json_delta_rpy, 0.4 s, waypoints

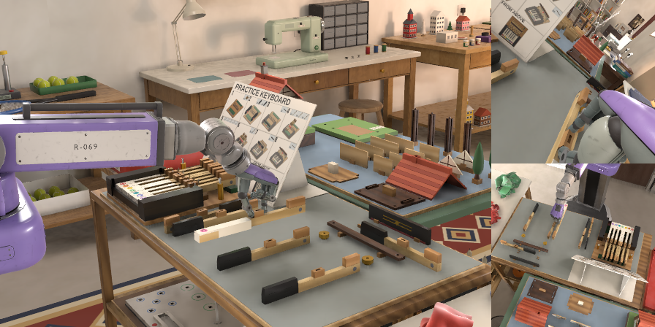R 643 5 108, 0 -1 -100, 99 10 0, 5, tips 15 28 122, 16 64 122, 7 31 73, -8 28 67, -16 30 58. Base. Camera -21 -1326 714, 41 86 -31, 90 -44 -4

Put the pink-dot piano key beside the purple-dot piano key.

{"arm": {"position": {"x": 0.5, "y": -0.1, "z": 2.5}, "grip": 0.00, "thumb": {"thumb_x": 0.9, "thumb_y": 13.0, "thumb_z": -3.3}, "index": {"index_x": 1.6, "index_y": -10.7, "index_z": -1.8}, "middle": {"middle_x": -0.1, "middle_y": 1.2, "middle_z": -3.4}, "ring": {"ring_x": 0.1, "ring_y": 0.1, "ring_z": -4.3}, "little": {"little_x": -0.2, "little_y": 0.4, "little_z": -1.7}}, "base": {"forward": -0.2, "left": 0.2, "turn_left": 0.0}}
